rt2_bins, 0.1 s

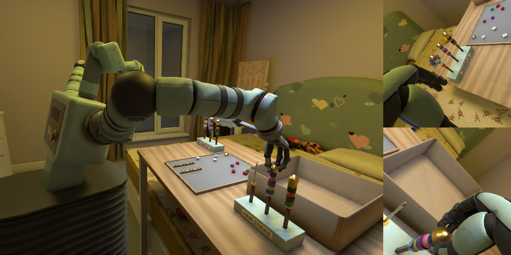R 404 -622 973, -2 0 -100, 96 -27 -2, 19, tips 12 23 104, 18 54 106, 4 55 105. L 529 240 1078, 0 0 -100, -77 64 0, 81, tips 13 10 103, 18 -89 104, 3 -90 105. Base. Camera -140 -858 1209, 66 71 -23, 74 -67 5

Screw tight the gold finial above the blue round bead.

0 128 128 128 128 128 87 242 128 129 128 128 127 128 128 128 128 128 128 128 128 128 128 0 128 128 128 128 128 128 128 128 128 128 128 128
